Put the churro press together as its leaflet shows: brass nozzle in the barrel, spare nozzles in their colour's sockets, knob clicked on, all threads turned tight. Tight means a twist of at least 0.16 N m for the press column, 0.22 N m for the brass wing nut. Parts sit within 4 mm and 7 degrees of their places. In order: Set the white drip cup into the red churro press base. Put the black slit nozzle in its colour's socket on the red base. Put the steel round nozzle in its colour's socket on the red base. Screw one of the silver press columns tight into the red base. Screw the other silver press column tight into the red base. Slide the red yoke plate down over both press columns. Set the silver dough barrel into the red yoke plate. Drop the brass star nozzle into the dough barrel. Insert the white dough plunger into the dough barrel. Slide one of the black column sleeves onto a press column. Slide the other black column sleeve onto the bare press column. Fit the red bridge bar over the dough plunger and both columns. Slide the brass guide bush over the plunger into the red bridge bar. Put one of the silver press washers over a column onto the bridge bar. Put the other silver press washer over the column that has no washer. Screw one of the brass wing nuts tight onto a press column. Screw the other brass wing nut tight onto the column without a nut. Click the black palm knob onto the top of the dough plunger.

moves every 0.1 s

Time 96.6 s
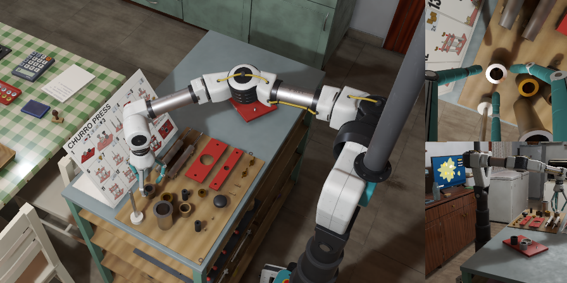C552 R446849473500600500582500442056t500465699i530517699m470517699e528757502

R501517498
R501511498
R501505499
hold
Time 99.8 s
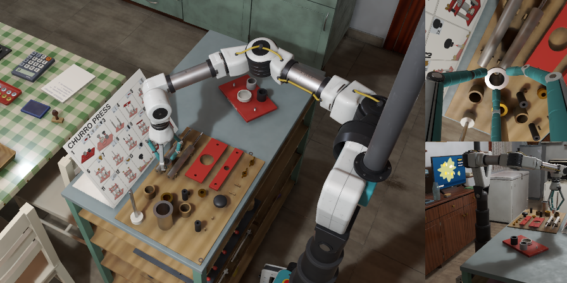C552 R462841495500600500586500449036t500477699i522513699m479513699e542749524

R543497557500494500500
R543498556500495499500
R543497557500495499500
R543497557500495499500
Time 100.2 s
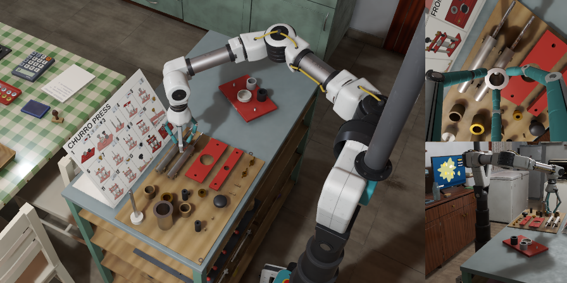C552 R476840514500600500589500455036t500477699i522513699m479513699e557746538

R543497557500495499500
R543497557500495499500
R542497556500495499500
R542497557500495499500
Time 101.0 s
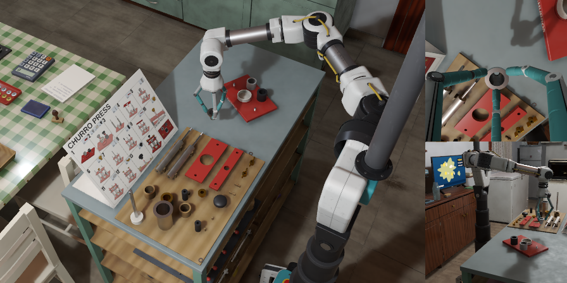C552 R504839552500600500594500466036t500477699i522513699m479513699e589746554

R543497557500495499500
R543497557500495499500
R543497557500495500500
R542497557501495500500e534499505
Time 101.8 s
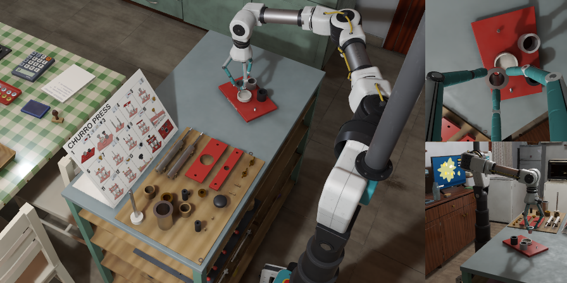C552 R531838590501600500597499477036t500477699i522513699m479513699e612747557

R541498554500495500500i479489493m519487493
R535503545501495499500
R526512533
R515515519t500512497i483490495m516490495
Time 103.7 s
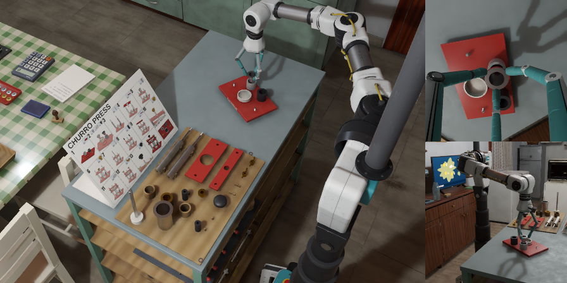C552 R543844606500600499598499482037t500476699i523512699m479513699e616750558

R501508498
R501512498
R500517498
R501517498
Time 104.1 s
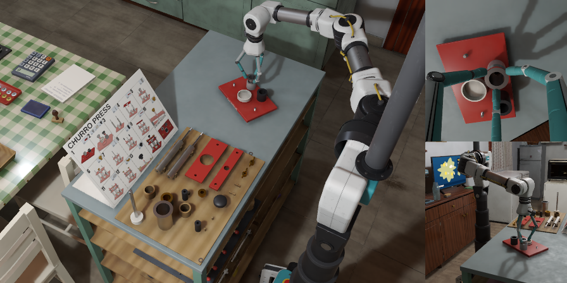C552 R543849606500600499598499482037t500476699i523512699m479513699e615751558

R500515498
R501509498i485493496m513491496
hold
hold
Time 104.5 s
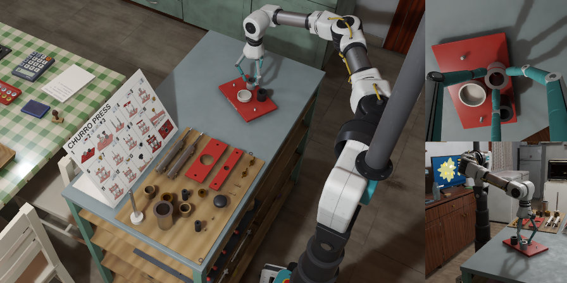C552 R543852606500600499598500482037t500476699i522513699m478512699e614753557

hold
hold
hold
R501499499
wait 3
Rt500505499i493496498m507496498
Rt500500501i500500501m500500501
Rt500499500i501500500m499500500
Rt500499500i501501500m499501500
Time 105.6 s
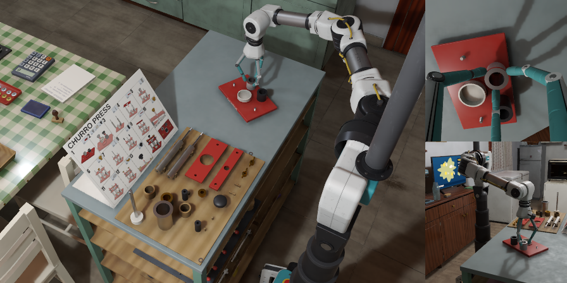C552 R543852607500600499598500482040t500474700i523514700m477513700e614753557

Rt500498499i501501499m499501499
Rt500497500i502501500m498501500
Rt500497500i503501500m497501500
Rt500497500i502501500m498501500
Ri501501500m498501500
Rm499501500
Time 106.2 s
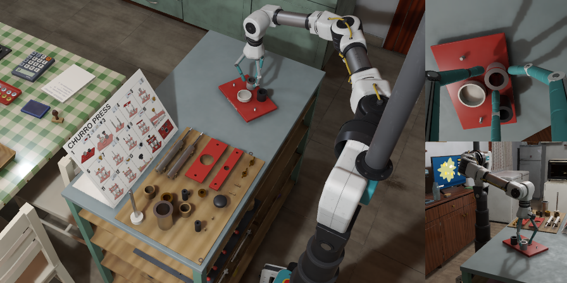C552 R544852607500600499598500482048t500469699i526515699m473515699e614753557

R501494498m500501500
R501485498
R495478491499502501500
R485475479498503502500
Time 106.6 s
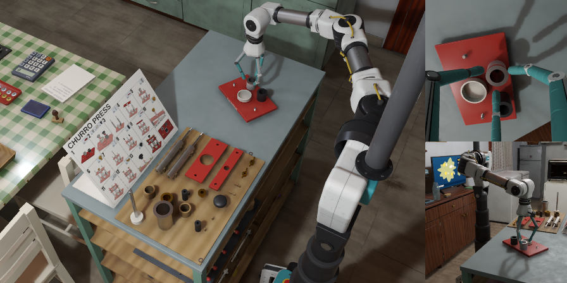C552 R543848606500600499598500481048t500469699i526516699m473516699e615752557

R474478466497505502500
R464485455496505502500
R458491448496505502500e481497500
R456495445495505502500
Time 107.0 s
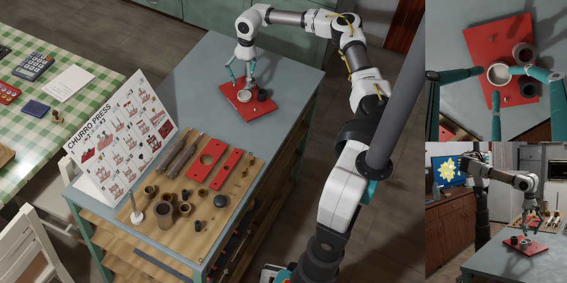C552 R531844592497600495597502476048t500469699i526516699m473516699e613750558

R456497444495506502500
R456497444495506502500
R456497444495506502500
R456497444495506502500
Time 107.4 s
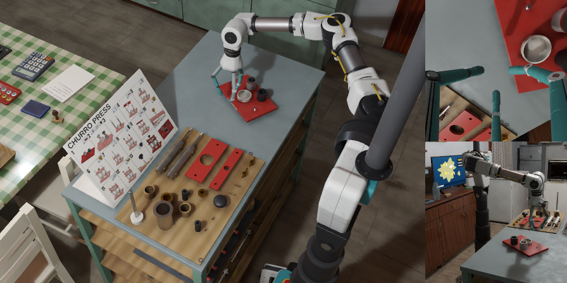C552 R516843574495599490595502469048t500469699i526516699m473516699e605750557

R456497444495505502500
R456497444495505502500e470501494
R456497444495506502500
R456497444495506502500
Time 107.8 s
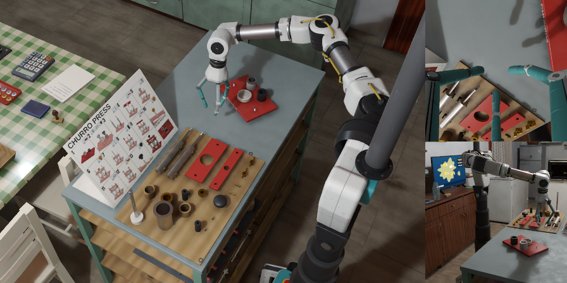C552 R501843556492599485593502463048t500469699i526516699m473516699e595750555

R456498443495506502500
R456498444496505502500
R456497444495505502500
R455496444495505502500
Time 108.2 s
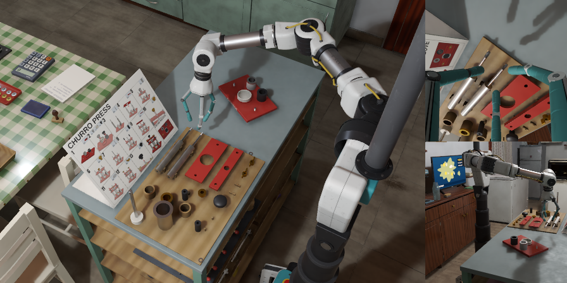C552 R486842538489597481591502458048t500469699i526516699m473516699e583752552

R456497444495506502500e461504484
R456497444495506502500
R457499446495506502500
R459501448495505502500
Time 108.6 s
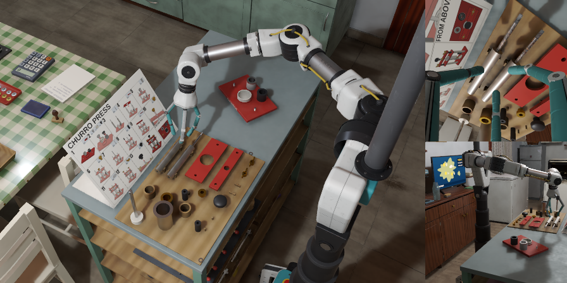C552 R471842520486596476588501452048t500469699i526516699m473516699e570753547

R466507456496504501500
R476516469497503501500
R487518482
hold
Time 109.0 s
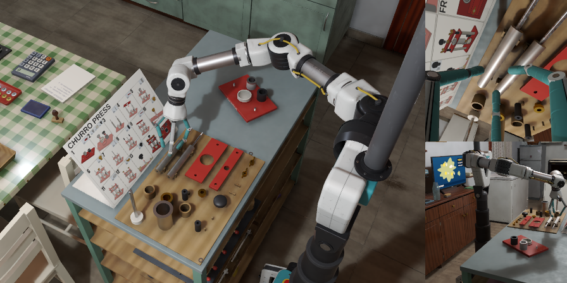C552 R463847511485595473586499449048t500469699i526516699m473516699e561757541

hold
R500500498
hold
hold
R500505497503500499500
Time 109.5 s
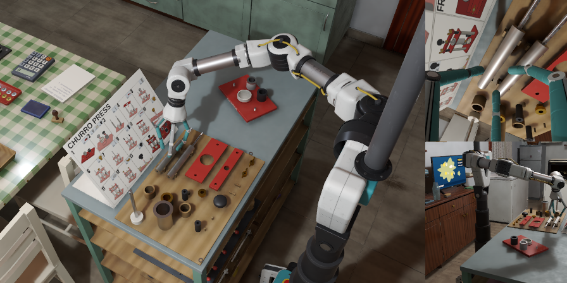C552 R463848510484595473586500449048t500469699i526516699m473516699e561758541

R499510496506500497500
R498517496507499496500
R497521496507499496500
R498523497505500497500
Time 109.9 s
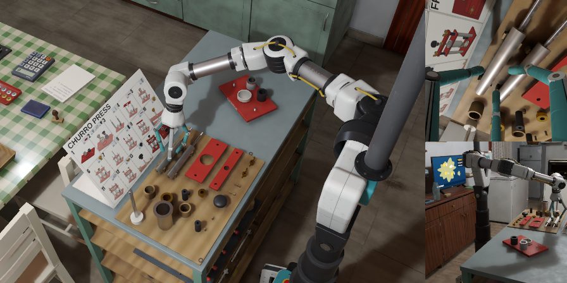C552 R463853510488597479586500450048t500469699i526516699m473516699e557758538

R500521498
R501514499
R501507499501500500500
hold
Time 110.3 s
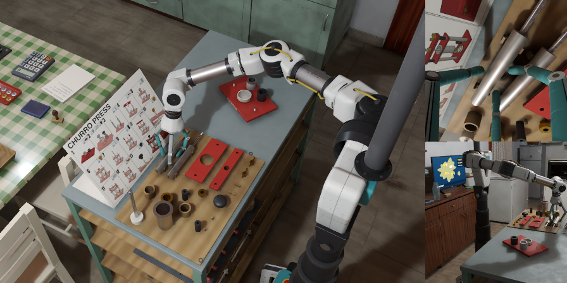C552 R462858510489598481586500449048t500469699i526516699m473516699e555761536

Rt500502500i499499500m502499500
Rt500504500i497498500m504498500
Rt500504500
Rt500504500i497498500m504498500
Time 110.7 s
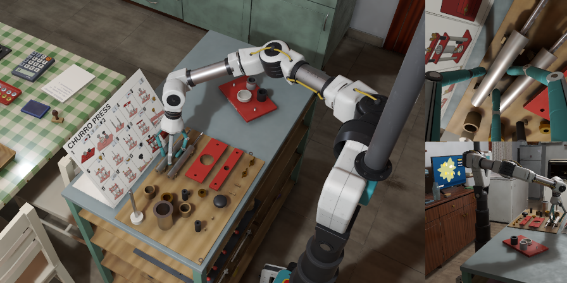C552 R462859510489598482586500449041t500473699i524514699m477514699e555761536

Rt500504500i497498500m503498500
Rt500504500i497498500m503498500
Rt500499500i497498500m503498500
Ri497498500m503498500
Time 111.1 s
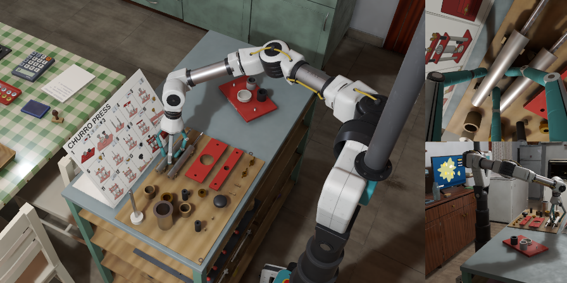C552 R462858510489598482586500449035t500475699i520512699m480512699e555761536

Ri497498500m499500500
R501499499i497498500
Ri501500500
Rt500507498i492495497m510494497
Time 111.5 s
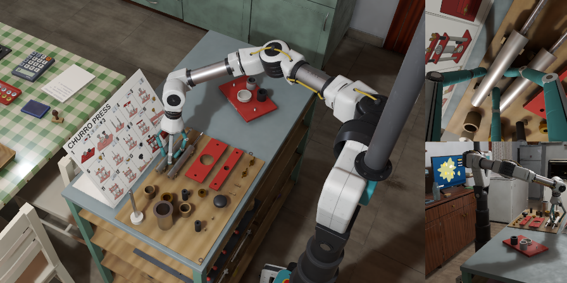C552 R462859510489598482586500449034t500474699i518511699m480512699e555761536

Rt500515495i482490493m520488493
Rt500521493i475485490m525485490
Rt500521493i482486492m516487493
Rt500523493i491485495m509486495
Rt500521494i494484496m506485496
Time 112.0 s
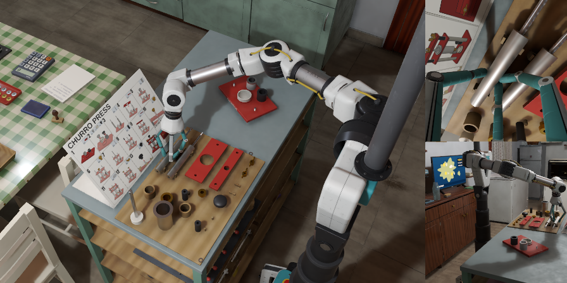C552 R462859510489598482586500449017t500476698i506509696m493509696e555761536

Ri494483496m506484496
Ri494482495m506483496
Ri495482495m505483496
hold
Ri497482495m504484496
hold
R500498499t500523493i498481496m502484496
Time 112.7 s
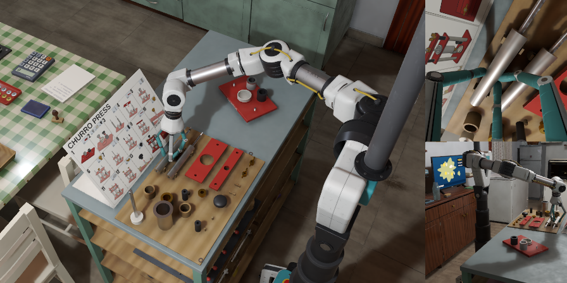C552 R462859510489598481586500449017t500475699i507507696m493507696e555761536

hold
Ri499481496m501484497
Rm500483497
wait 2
R500490499
R500481499501500500500
R500471500504500498500
R502466501508500495500
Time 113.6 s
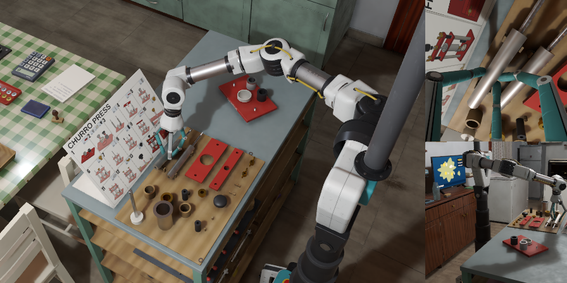C552 R462854510489598482586500449017t500474699i507506697m493506697e555758536

R507464506512500492500t500524493i485490492m515490492
R512464514516501489500
R520470526519501488500
R526477537520501487500t500522493i488487493m512487493
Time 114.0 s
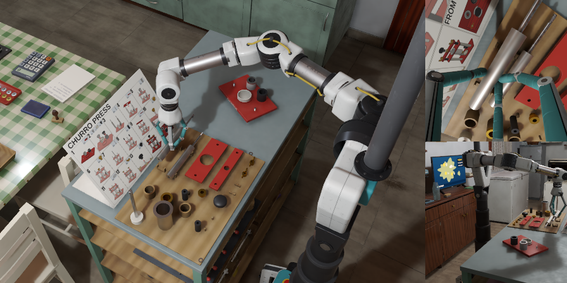C552 R466844516500600498586499449016t500476699i505508696m495508695e551748534

R531484544520501487500e496475495
R533489548520501487500
R534492550521501487500
R534494550521501487500
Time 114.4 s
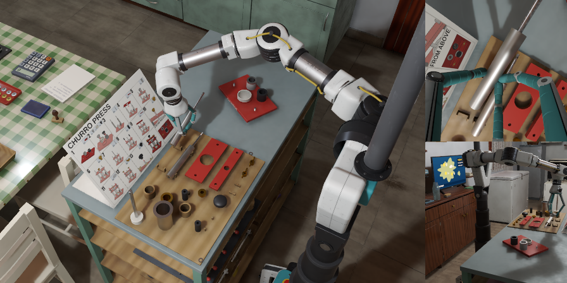C552 R477840532514597519585498448016t500476699i505508696m495508695e551740533

R534495550521501487500i488486493m511486494
R534495550521500487500
R534495550521500487500e499503499
R535495549521500487500e498508500
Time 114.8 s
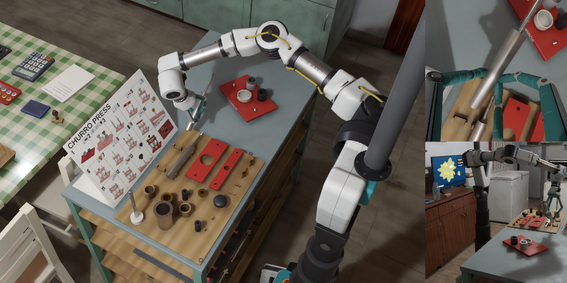C552 R489839551528587541585498447016t500476699i505508696m495508696e550738532

R535496550521501487500e500508500
R535496550521501487500e499513501
R534496550521501488500i489485493m511485493e499516502
R535497550521501487500
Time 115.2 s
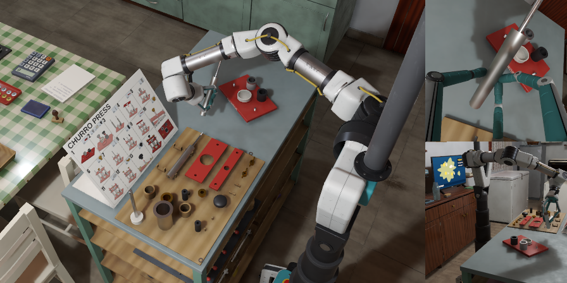C552 R501837568540571558584498445016t500475699i505508696m495508696e551741533

R535497551521500488500
R535497551521500487500e502520503
R535497551521500488500e502524503
R536497550521500488500e502526503
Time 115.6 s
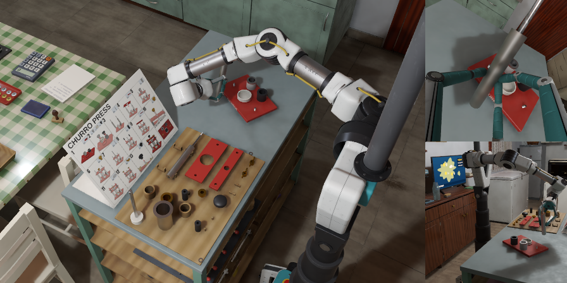C552 R513835587549549572583499445016t500475699i505508696m495508696e551747534

R535498549520500488500e503530503
R532500546519500489500i488488493m512488493e504532502
R526506536515500491500
R518510524511500494500
